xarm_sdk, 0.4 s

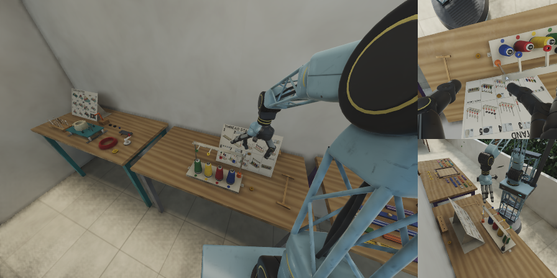R 574 -25 304, 1 1 -100, 57 82 1, 88, tips 0 -63 176, 30 125 157, 0 49 178, -30 121 160. Base. Camera 25 206 827, 77 3 -64, 3 -100 0
arm.set_servo_cartesian([573.9, -25.2, 304.1, 179.5, 0.1, 145.0])
arm.set_gripper_position(493)
arm.move_thumb(0.0, -62.9, 175.9)
arm.move_index(30.3, 124.6, 156.8)
arm.move_middle(0.0, 48.8, 177.9)
arm.move_ring(-30.3, 121.1, 160.2)
base.move(0.0, 0.0, 0.0)

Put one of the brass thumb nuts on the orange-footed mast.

arm.set_servo_cartesian([534.1, -55.6, 251.9, 179.8, 0.0, 177.9])
arm.set_gripper_position(325)
arm.move_thumb(0.0, -48.6, 175.9)
arm.move_index(30.3, 125.0, 156.6)
arm.move_middle(0.0, 30.7, 177.9)
arm.move_ring(-30.3, 124.7, 156.7)
